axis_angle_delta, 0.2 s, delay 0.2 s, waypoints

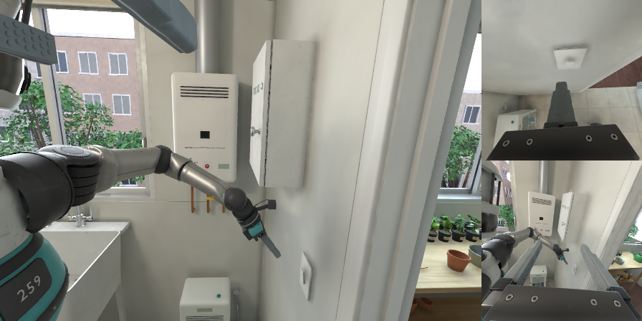R 252 -105 1643, 21 97 -7, 98 -21 7, 80. L 481 373 1166, 59 2 -80, 4 -100 0, 0. Camera 323 -241 1606, 6 97 -22, 100 -5 3

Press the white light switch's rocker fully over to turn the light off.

right position: 0.0 0.0 0.0; rotation: 0.56 0.27 0.79 0.1
left position: 2.8 -1.4 -2.5; rotation: 0.26 -0.89 0.38 2.4; gripper: 0.1
